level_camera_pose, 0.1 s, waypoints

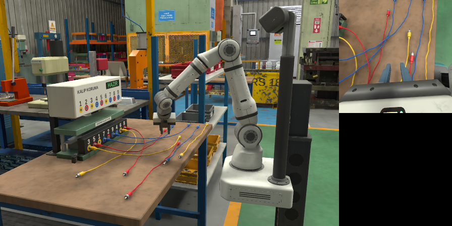R -27 435 1508, 2 84 54, 100 0 -5, 26. Base. Camera 1381, 0 22 98, 100 1 0
R493609627502584554600500495026 B500500500

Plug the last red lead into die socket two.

R505611633514584552597499475026
